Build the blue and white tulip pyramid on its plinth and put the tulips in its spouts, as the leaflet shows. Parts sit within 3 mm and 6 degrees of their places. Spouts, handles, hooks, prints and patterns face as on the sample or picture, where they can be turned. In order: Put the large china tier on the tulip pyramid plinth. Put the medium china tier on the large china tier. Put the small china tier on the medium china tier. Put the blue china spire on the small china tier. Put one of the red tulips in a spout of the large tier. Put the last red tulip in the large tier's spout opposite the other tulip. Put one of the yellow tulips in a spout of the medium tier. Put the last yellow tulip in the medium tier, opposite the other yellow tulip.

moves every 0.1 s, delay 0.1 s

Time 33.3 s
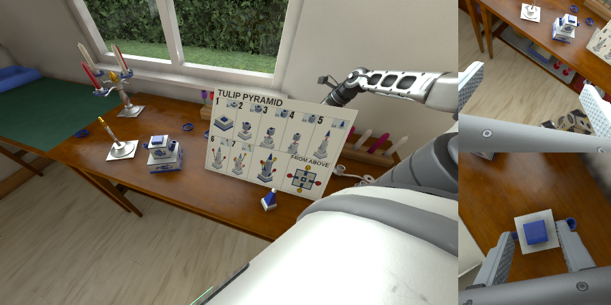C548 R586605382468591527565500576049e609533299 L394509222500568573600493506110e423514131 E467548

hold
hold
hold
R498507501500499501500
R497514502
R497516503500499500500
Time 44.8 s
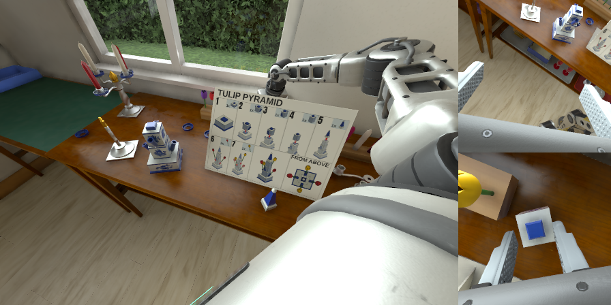C548 R543606398493596527597500526041e580531324 L394509222500568573600493506110e423514131 E467548

hold
R499508501
R499515502
R499516502
R500512502
hold
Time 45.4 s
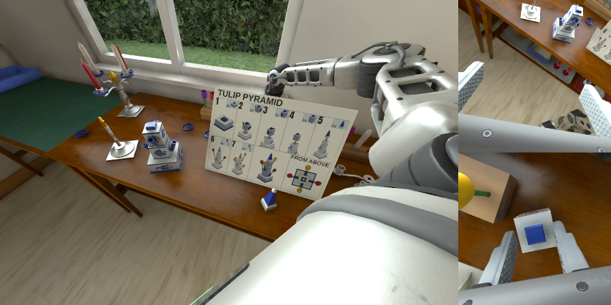C548 R542611398493596526597500526041e579533325 L394509222500568573600493506110e423514131 E467548

R499502500
hold
R500500500500500500471
hold
hold
hold
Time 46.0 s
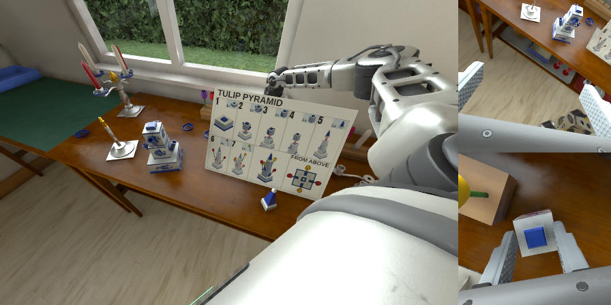C548 R542612399493596526597500526041e578533325 L394509222500568573600493506110e423514131 E467548

hold
hold
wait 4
R501492499
R501481497
R504467491
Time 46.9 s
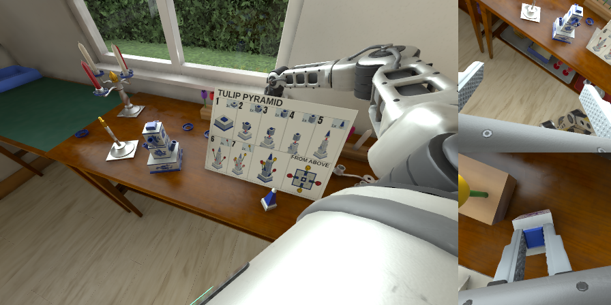C548 R542612398493596526597500526021e579533325 L394509222500568573600493506110e423514131 E467548

R507456485500501500500
R508450481
R506449480500501500500
R495450483500502500500
R483454487e500487499
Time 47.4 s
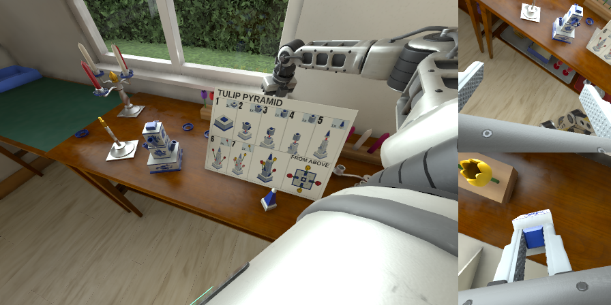C548 R545589391494596527597500524021e590526318 L394509223500568573600493506110e423514131 E467548

R466465495499501500500e484485509
R453477503499501500500e469484517
R446487508500502500500e460486520
R445491510
R445493510
